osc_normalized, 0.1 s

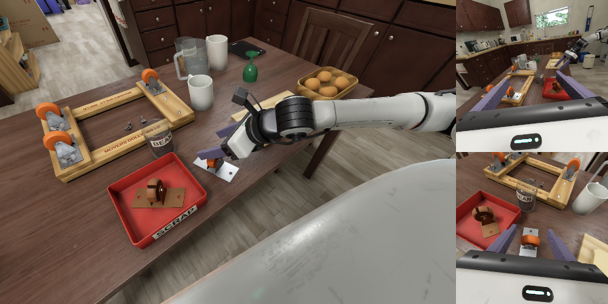R 472 -168 104, 63 37 -68, 51 -86 0, 83. L 434 345 308, 48 -86 -17, -87 -48 -1, 128. Base. Head -29 50. Camera 137 -37 502, 56 -30 -77, -48 -88 0

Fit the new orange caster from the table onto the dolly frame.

[0.005, -0.003, -0.051, 0.000, 0.000, 0.000, -0.30, 0.000, 0.000, 0.000, 0.000, 0.000, 0.000, -1.00, 0.000, 0.000, 0.000, 0.000, 0.000]
